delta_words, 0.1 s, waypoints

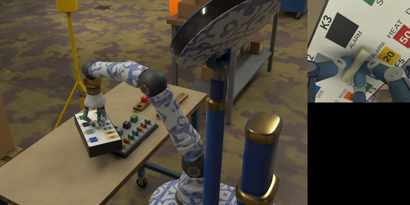R -269 883 1361, -1 100 0, 91 1 42, 6, tips 0 -18 145, 2 5 145, -7 5 143. Base. Camera 1023, -2 50 86, 100 3 0

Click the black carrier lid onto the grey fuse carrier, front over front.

R right 24 up 1 away 15 cw 13 open 43t500538471i462474448m538476454 B500500500
